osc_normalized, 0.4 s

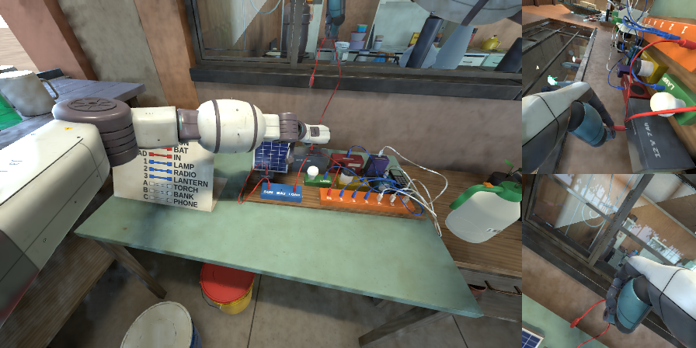R 942 -95 519, 29 -1 -96, 96 1 29, 0, tips 24 48 134, 28 64 136, 9 56 80. L 934 -109 165, 75 -2 -66, -14 97 -20, 0, tips 21 -47 153, 25 -68 155, 9 -56 79. Base. Camera 230 12 584, 74 10 -66, 14 -99 0

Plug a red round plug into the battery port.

[0.000, 0.000, 0.000, 0.000, 0.000, 0.000, 1.00, 0.000, 0.000, 0.000, 0.000, 0.000, 0.000, 0.000, 0.000, 0.000, 0.005, -0.006, -0.031, -0.007, -0.015, 0.000, 1.00, 0.000, 0.000, 0.000, 0.000, 0.000, 0.000, 0.000, 0.000, 0.000, 0.000, 0.000, 0.000]
